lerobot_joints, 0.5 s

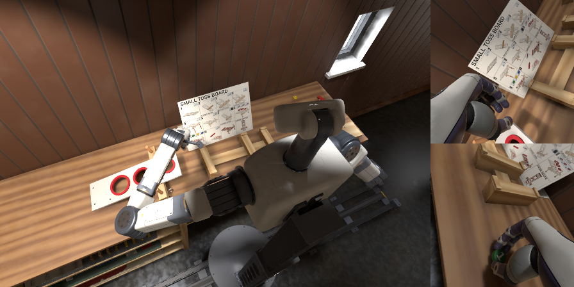R joints -24 42 13 81 86 -56 -80, 327 -469 36, 0 0 -100, 72 70 0, 17, tips 15 31 124, 24 62 126, 6 64 125, -10 43 56, -22 41 51. L joints 22 54 -30 128 52 -71 14, 453 197 302, 0 0 -100, -81 58 0, 13, tips 15 -33 124, 21 -61 125, 4 -61 125, -12 -62 121, -27 -64 109. Torso joints 899. Base. Camera -190 414 1362, 47 -27 -84, -42 -91 6
{"right_j1.pos": -23.6, "right_j2.pos": 41.6, "right_j3.pos": 12.5, "right_j4.pos": 80.7, "right_j5.pos": 86.5, "right_j6.pos": -55.8, "right_j7.pos": -80.2, "right_grip.pos": 18, "right_thumb_x.pos": 14.8, "right_thumb_y.pos": 31.0, "right_thumb_z.pos": 124.2, "right_index_x.pos": 23.7, "right_index_y.pos": 62.3, "right_index_z.pos": 125.6, "right_middle_x.pos": 6.0, "right_middle_y.pos": 64.2, "right_middle_z.pos": 124.9, "right_ring_x.pos": -9.8, "right_ring_y.pos": 42.8, "right_ring_z.pos": 56.0, "right_little_x.pos": -21.7, "right_little_y.pos": 41.4, "right_little_z.pos": 51.3, "left_j1.pos": 21.8, "left_j2.pos": 53.9, "left_j3.pos": -29.9, "left_j4.pos": 127.9, "left_j5.pos": 52.0, "left_j6.pos": -71.2, "left_j7.pos": 14.4, "left_grip.pos": 14, "left_thumb_x.pos": 14.7, "left_thumb_y.pos": -32.6, "left_thumb_z.pos": 124.4, "left_index_x.pos": 21.0, "left_index_y.pos": -60.8, "left_index_z.pos": 124.8, "left_middle_x.pos": 4.4, "left_middle_y.pos": -61.3, "left_middle_z.pos": 125.3, "left_ring_x.pos": -12.5, "left_ring_y.pos": -61.6, "left_ring_z.pos": 121.4, "left_little_x.pos": -27.1, "left_little_y.pos": -64.1, "left_little_z.pos": 108.8, "t1.pos": 898.9, "forward.pos": 0.0, "left.pos": 0.0, "turn_left.pos": 0.0}

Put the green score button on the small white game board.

{"right_j1.pos": -23.4, "right_j2.pos": 44.2, "right_j3.pos": 7.3, "right_j4.pos": 103.0, "right_j5.pos": 69.2, "right_j6.pos": -56.4, "right_j7.pos": -52.4, "right_grip.pos": 3, "right_thumb_x.pos": 16.7, "right_thumb_y.pos": 48.4, "right_thumb_z.pos": 118.5, "right_index_x.pos": 22.0, "right_index_y.pos": 52.3, "right_index_z.pos": 122.5, "right_middle_x.pos": 5.8, "right_middle_y.pos": 56.9, "right_middle_z.pos": 122.1, "right_ring_x.pos": -9.9, "right_ring_y.pos": 43.1, "right_ring_z.pos": 55.8, "right_little_x.pos": -20.9, "right_little_y.pos": 40.5, "right_little_z.pos": 52.0, "left_j1.pos": 21.9, "left_j2.pos": 53.9, "left_j3.pos": -29.9, "left_j4.pos": 128.0, "left_j5.pos": 52.1, "left_j6.pos": -71.3, "left_j7.pos": 14.4, "left_grip.pos": 14, "left_thumb_x.pos": 14.2, "left_thumb_y.pos": -31.9, "left_thumb_z.pos": 124.5, "left_index_x.pos": 21.0, "left_index_y.pos": -61.7, "left_index_z.pos": 125.3, "left_middle_x.pos": 4.4, "left_middle_y.pos": -61.3, "left_middle_z.pos": 125.4, "left_ring_x.pos": -12.5, "left_ring_y.pos": -61.6, "left_ring_z.pos": 121.4, "left_little_x.pos": -27.0, "left_little_y.pos": -64.1, "left_little_z.pos": 108.8, "t1.pos": 898.3, "forward.pos": 0.0, "left.pos": 0.0, "turn_left.pos": 0.0}
